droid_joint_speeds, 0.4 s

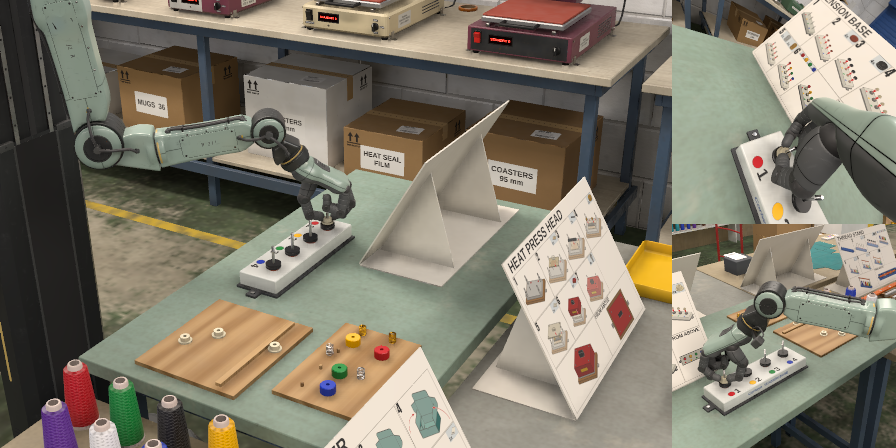R joints -40 0 97 0 -61 1, 455 340 52, 0 0 -100, 77 64 0, 4, tips 22 38 129, 25 69 131, 8 53 79, -13 51 70. Torso joints 836. Base. Camera 1587 -1248 988, -52 74 -43, 82 57 -2

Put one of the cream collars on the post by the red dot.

[0.00, 0.00, -0.01, 0.00, 0.01, 0.00, 0.99, 0.000, 0.000, 0.000, -0.001, 0.003, 0.002, 0.000, 0.000, 0.007, 0.000, -0.003, 0.006, 0.000, 0.000, 0.000, 0.000]
